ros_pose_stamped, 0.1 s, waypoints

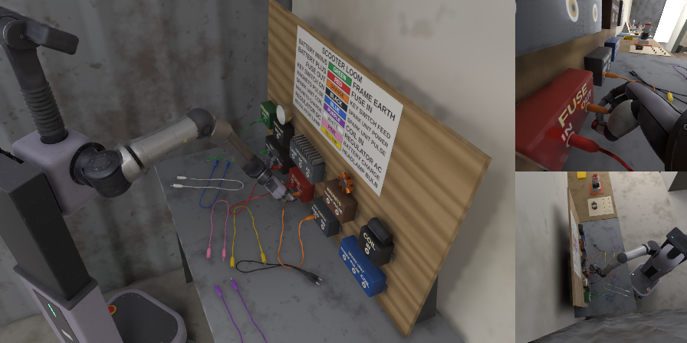R 538 -473 68, 55 -47 -68, -65 -76 0, 0, tips 11 31 90, 15 48 92, 5 38 53, -9 36 47. Base. Camera -409 -919 1062, 65 41 -65, 53 -85 0
pose: {position: {x: 0.5375, y: -0.4727, z: 0.0684}, orientation: {x: 0.860, y: -0.319, z: 0.373, w: 0.138}}
gripper: {position: 0.0000}
thumb: {thumb_x: 0.0110, thumb_y: 0.0306, thumb_z: 0.0897}
index: {index_x: 0.0151, index_y: 0.0484, index_z: 0.0925}
middle: {middle_x: 0.0054, middle_y: 0.0375, middle_z: 0.0530}
ring: {ring_x: -0.0089, ring_y: 0.0361, ring_z: 0.0467}
base: {forward: 0.0000, left: 0.0000, turn_left: 0.000}

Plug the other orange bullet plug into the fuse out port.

pose: {position: {x: 0.5351, y: -0.4719, z: 0.0683}, orientation: {x: 0.862, y: -0.315, z: 0.373, w: 0.137}}
gripper: {position: 0.0003}
thumb: {thumb_x: 0.0180, thumb_y: 0.0525, thumb_z: 0.0739}
index: {index_x: 0.0213, index_y: 0.0248, index_z: 0.0732}
middle: {middle_x: 0.0054, middle_y: 0.0383, middle_z: 0.0535}
ring: {ring_x: -0.0089, ring_y: 0.0361, ring_z: 0.0466}
base: {forward: 0.0003, left: -0.0002, turn_left: 0.001}
